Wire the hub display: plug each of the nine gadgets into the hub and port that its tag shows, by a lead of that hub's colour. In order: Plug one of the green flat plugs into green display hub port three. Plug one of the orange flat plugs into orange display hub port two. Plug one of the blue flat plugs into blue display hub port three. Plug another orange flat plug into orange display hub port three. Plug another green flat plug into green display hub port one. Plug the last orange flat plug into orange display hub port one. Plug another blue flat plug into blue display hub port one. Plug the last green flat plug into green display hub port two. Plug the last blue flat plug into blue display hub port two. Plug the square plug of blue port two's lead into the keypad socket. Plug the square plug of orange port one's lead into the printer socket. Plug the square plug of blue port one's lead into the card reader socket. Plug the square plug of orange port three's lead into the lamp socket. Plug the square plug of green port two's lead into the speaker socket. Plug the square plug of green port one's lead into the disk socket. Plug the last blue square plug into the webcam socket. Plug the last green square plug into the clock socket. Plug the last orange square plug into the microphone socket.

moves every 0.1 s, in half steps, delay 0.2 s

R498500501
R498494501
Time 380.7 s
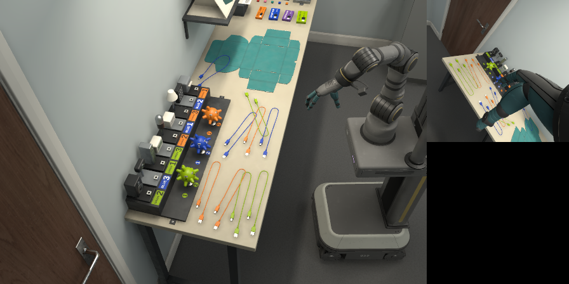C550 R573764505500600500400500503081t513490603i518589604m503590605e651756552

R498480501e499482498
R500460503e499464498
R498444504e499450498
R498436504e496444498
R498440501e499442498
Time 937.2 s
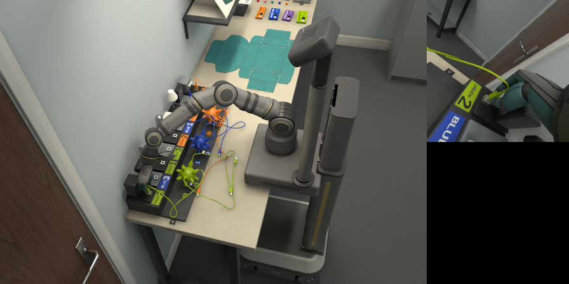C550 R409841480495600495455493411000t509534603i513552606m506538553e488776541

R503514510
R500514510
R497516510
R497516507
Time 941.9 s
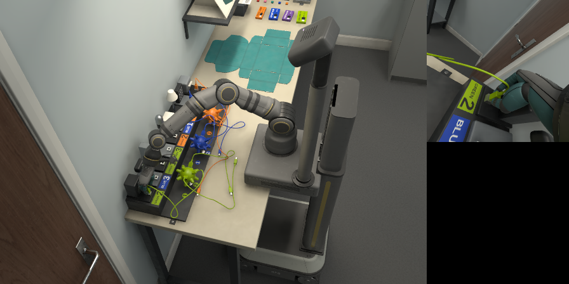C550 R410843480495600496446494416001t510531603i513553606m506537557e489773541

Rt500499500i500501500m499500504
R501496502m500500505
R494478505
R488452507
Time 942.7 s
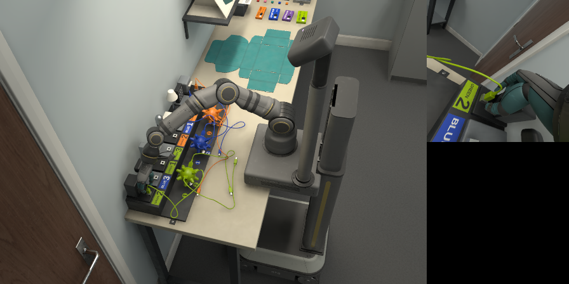C550 R408838481495600496446494416017t513519605i513560605m505537565e490772540

R496364505m500500498
R500392503
R501432502
hold
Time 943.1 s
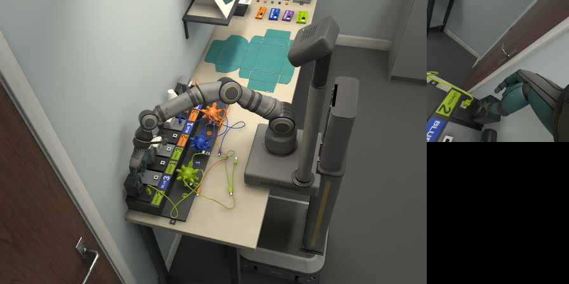C550 R406815483495600496446494416017t513519605i513559605m505537563e492769537

hold
R500496503
hold
hold
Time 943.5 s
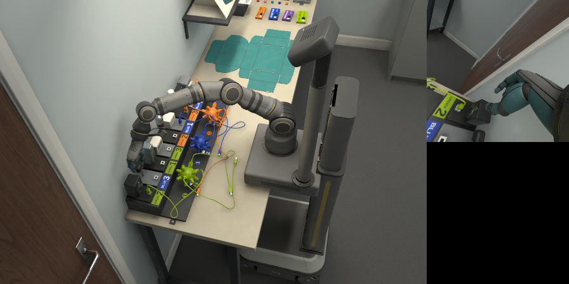C550 R406807482495600496446494416017t513519605i513559605m505537562e492768536

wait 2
B499496500
B497485500
B494469500
B491455499
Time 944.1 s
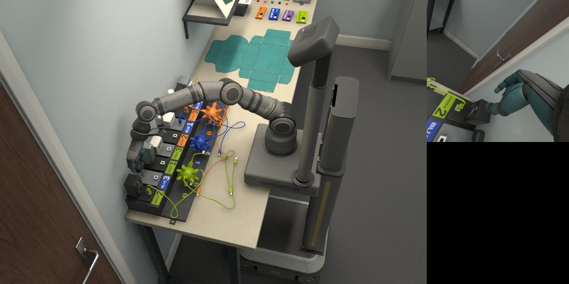C550 R406807483495600496446494416017t513519605i513559605m505537562e493769536

B490447499
B490446500
B491452500
B493464500
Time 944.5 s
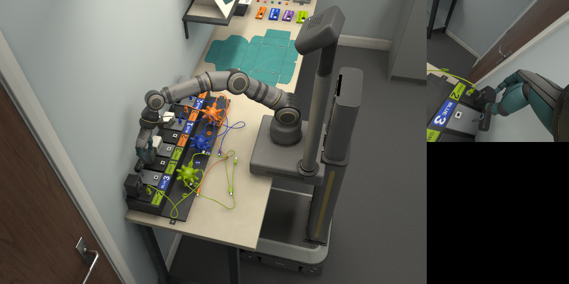C550 R414807499495600496446494416017t513519605i513559605m505537562e501768552

B496480500
hold
hold
hold
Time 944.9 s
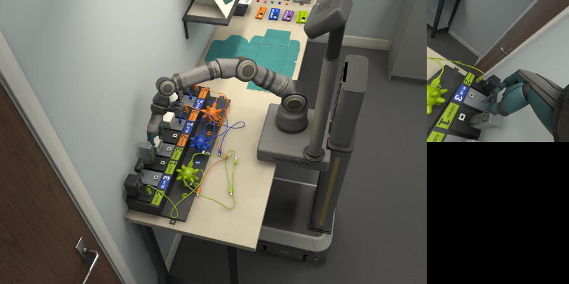C550 R421806514495600495446494416017t513519605i513559605m505537562e508769566

hold
hold
R529498509505504489500t500503500i500498500
R561498513510508476500t500510498i501492498m500500499
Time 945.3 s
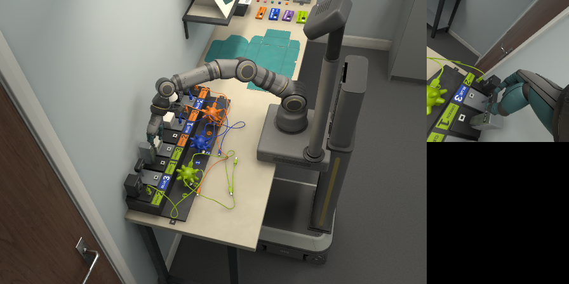C550 R421807512495600496446494416017t513519605i513559605m505537562e508769566

R602498522521518458500t500503499i500497499m500500501
R632500525532528442500t499498500i499501500m500500501
R647500529546538434500i499504501
R652502528559544435500
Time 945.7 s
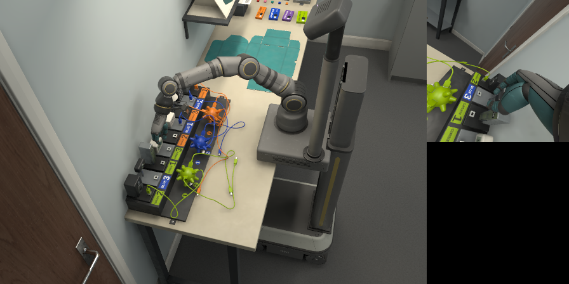C550 R428807514505600500443503418008t513525604i513554604m505537562e511765566

R650502529569550445500
R646504527578554458500
R643508527582556477500
R639518528587554494500
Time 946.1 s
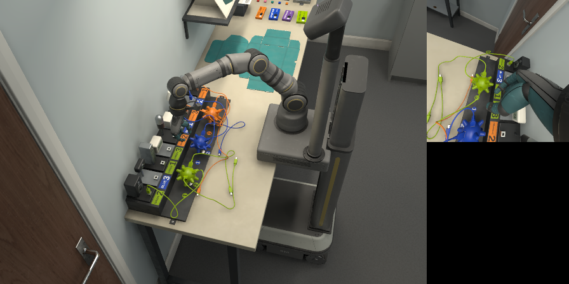C550 R453807518540589521435544438014t513521604i513558605m505537563e519757562

R628540526584548513500
R612564522580542528500
R590586519571534543500
R569602514560526553500
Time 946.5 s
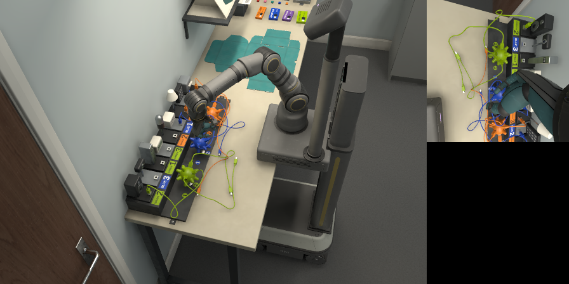C550 R475810523557571542428567484014t512521604i513558605m505537563e530751556

R553608511547518558500
R543612508538510559500
R540614508529504560500
R539614506521500559500
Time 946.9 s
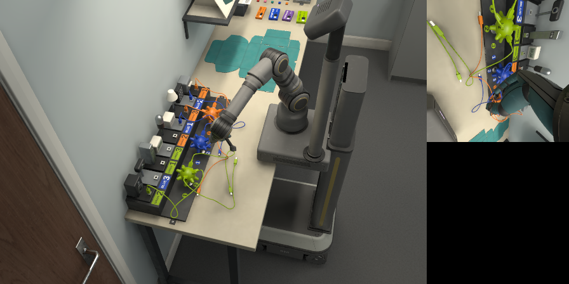C550 R487824525548566558414547518014t512521604i513558605m505537563e535750551

R535610507512498553500
R529604506506496545500
R522590506502496533500
R514576505501498522500
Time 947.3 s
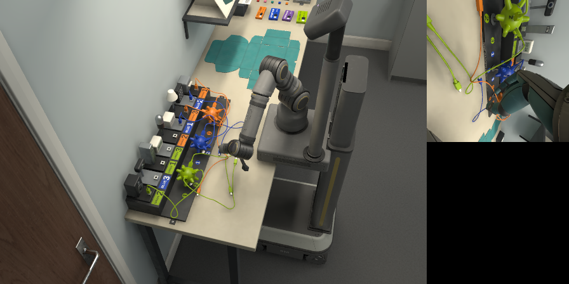C550 R493842526528569567404515525014t512521604i513558605m505537563e534753543

R508554504
R502534503
R500518503498500501500
hold
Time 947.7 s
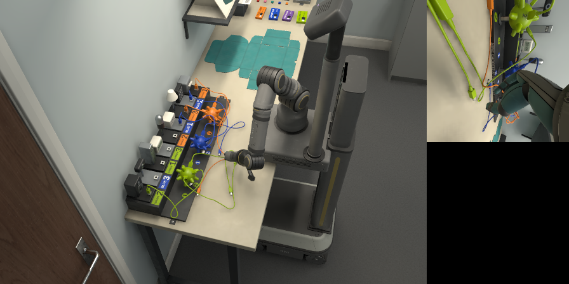C550 R495855527517571568403500523014t512521604i513558605m505537563e531758536

hold
hold
hold
hold
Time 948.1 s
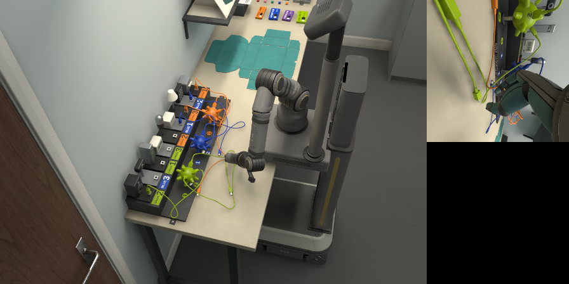C550 R495858527516572568403500523014t512521604i513558605m505537563e530759535

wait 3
R500518503500498500500t500502500
R501536502500496500500t501506499i501495499m500500499
R501548502t500502500i500499500
R500548500500496500500t500504500i500497500
R498538501t501509498i501492498m500500498
R500528503t500501500i500499500m500500501
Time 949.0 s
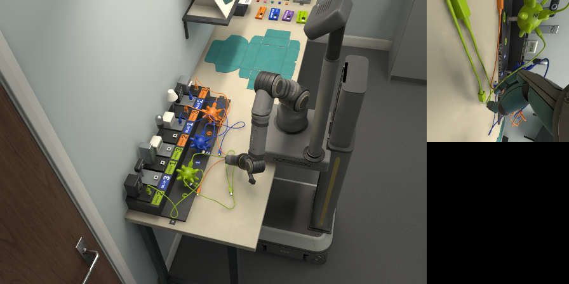C550 R495862527515571568402500522010t513524604i513556605m505537562e528761533

R500516503t500496501i500502501m500500501
Rt500498501i500502501
Rt501507498i501493498m500500499
Rt502516495i502486495m500500497
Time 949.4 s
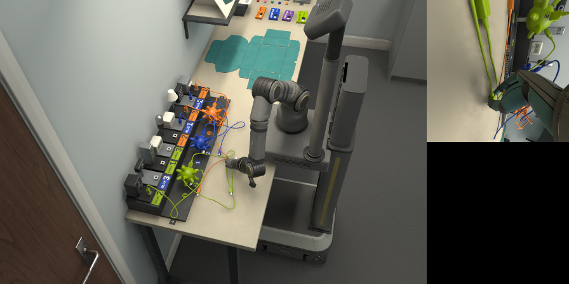C550 R495867527515571569402500521007t513526604i513554605m505536562e526765531

Rt501511497i501490497
Rt500504499i500497499m500500497
R500496503m500500497
R500490503
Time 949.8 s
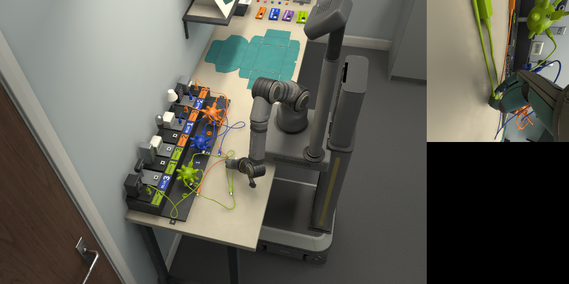C550 R495867527514571569402500521001t513530603i514551604m505537560e526765531

R500478503t501505499i501495499m500500497
R500466503
R500446503
R500430503i500494499m500500498
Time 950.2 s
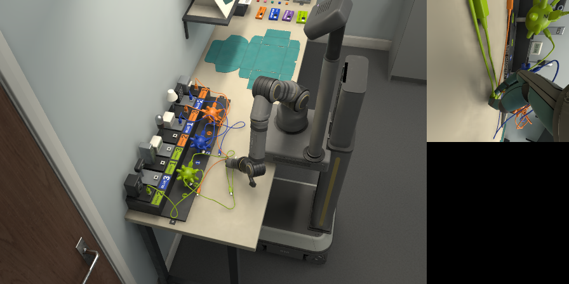C550 R495866527515571569402500521002t513530604i514551604m505537556e527764531

R498430501
R501442502t500506498m500501498
R501464502t500508497i501492497
R500480503m500501499
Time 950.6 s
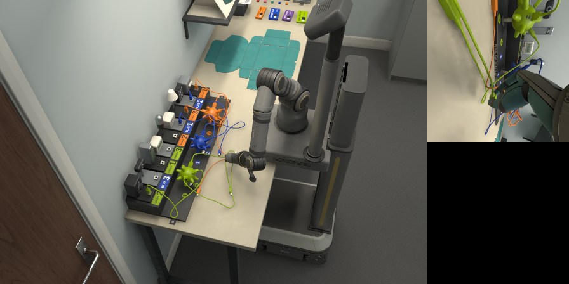C550 R495856527514572568402500521002t513529604i513551605m506537554e531758536

Rt501509497
Rt501509498
hold
hold
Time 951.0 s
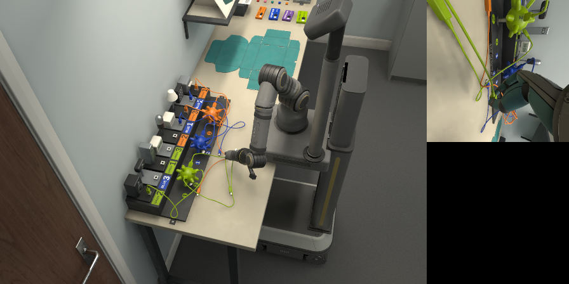C550 R495853527515571569402500521002t513530604i513550604m506538553e533756538

R503468500
R504434499499500498500
R505386496494494495500
R499356496487484489500
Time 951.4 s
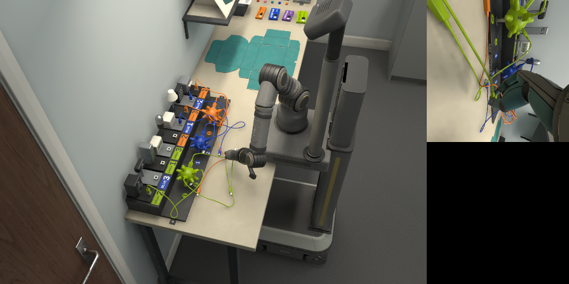C550 R496851527514571569402500521002t513530604i513551604m506538553e533756538

R485344493479472485500t501510497i502490497
R468350494473464480500t501512496i502488496
R449368490469456478500t501513495i502486495
R430388489468450479500t501515494i502485494
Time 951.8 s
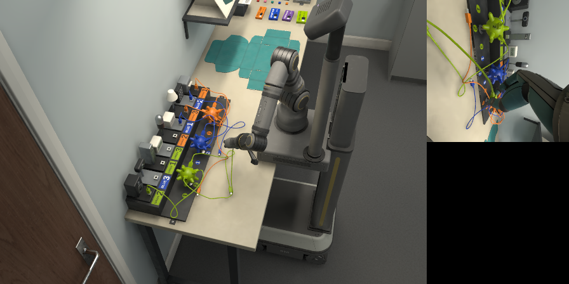C550 R495830525513576564401507512002t513530604i513551605m506538553e544747550

R415414485468446479500
R405436485467444482500t502515494i503485494
R398458482468444484500
R397472484469444488500
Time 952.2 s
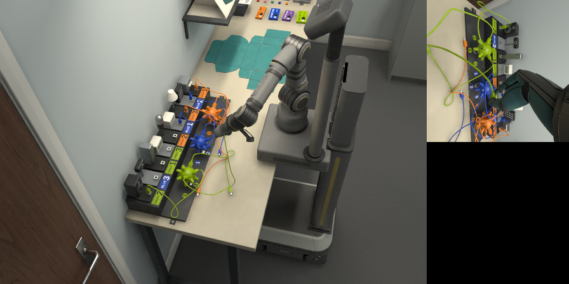C550 R484813523508585553403519484001t512531604i513550605m506538553e555744560

R399484484473446490500
R405492485475448493500
R408496485476450495500
R411502486478450496500
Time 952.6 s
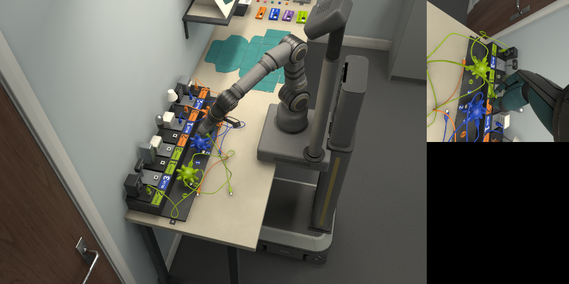C550 R469809519501592539414521453001t513531604i514551605m506538553e552744561

R412508487479450498500
R411516486479450498500
R411528486478450501500
R411546486480448502500
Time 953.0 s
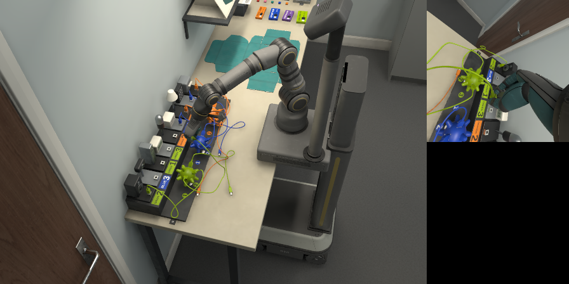C550 R454810516495596528431516430001t512531604i514551605m506538553e543746559

R413572486479446505500
R419596490481446504500
R430614496484454505500
R442620502486466505500
